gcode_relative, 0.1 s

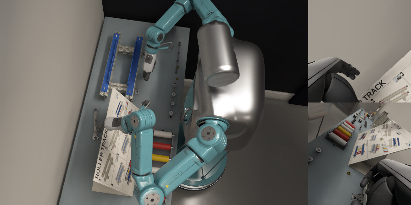R 340 -174 889, -4 5 -100, 25 97 4, 19, tips 17 22 107, 17 70 108, 6 43 75. L 419 236 1142, 0 0 -100, -100 0 0, 96, tips 15 12 123, 21 -106 124, 4 -106 125. Base. Camera 262 657 2365, 2 -42 -91, -99 -14 4

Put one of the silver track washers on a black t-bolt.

T1 G91 G1 X-15.5 Y5.1 Z-8.1 A0.0 B-0.6 C5.7 S16.2
T1 M100 (thumb) -0.1 2.3 -1.0
T1 M100 (index) 0.2 -3.7 -0.8
T1 M100 (middle) 0.0 1.1 -1.0
